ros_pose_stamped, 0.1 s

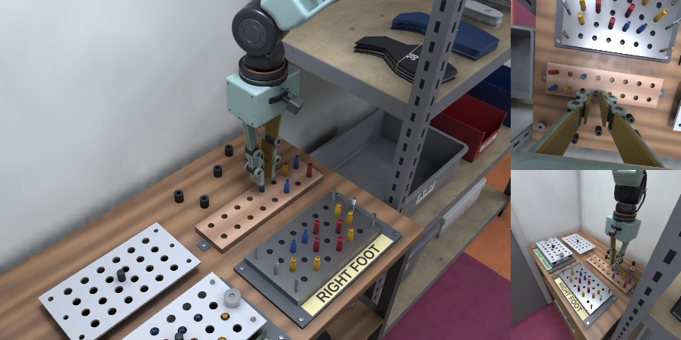R 834 478 927, -2 -1 -100, -20 98 -1, 19. Base. Camera 153 950 1688, 61 -41 -68, -54 -84 1
pose: {position: {x: 0.8340, y: 0.4778, z: 0.9266}, orientation: {x: 0.101, y: -0.995, z: 0.004, w: 0.009}}
gripper: {position: 0.0194}
base: {forward: 0.0000, left: 0.0000, turn_left: 0.000}

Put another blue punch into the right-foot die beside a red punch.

pose: {position: {x: 0.8339, y: 0.4779, z: 0.9104}, orientation: {x: 0.101, y: -0.995, z: 0.000, w: -0.002}}
base: {forward: -0.0001, left: 0.0000, turn_left: 0.000}
